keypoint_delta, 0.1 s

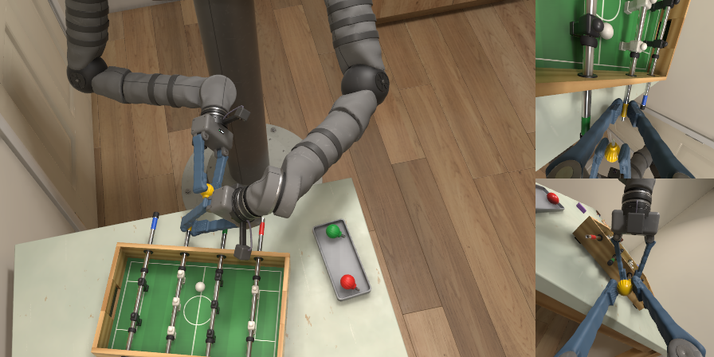R -186 1071 603, -5 5 -100, -48 -88 -2, 26. L -214 1077 523, -74 67 8, -67 -74 6, 10. Camera 1143, -5 86 50, 100 5 0

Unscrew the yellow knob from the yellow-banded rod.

R530476500521501505542548499 L500499500489488500511513498
